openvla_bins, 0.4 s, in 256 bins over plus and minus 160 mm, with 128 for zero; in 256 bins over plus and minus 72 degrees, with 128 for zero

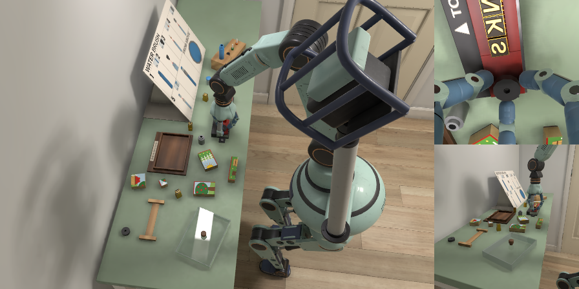R 23 -66 1500, 1 57 82, 70 59 -41, 31, tips 0 -24 147, 20 12 147, -20 12 147. Base. Camera 1243, 0 -57 -82

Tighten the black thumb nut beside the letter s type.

128 128 128 128 129 129 17 128 132 127 127 127 128 132 125 128 128 128 128
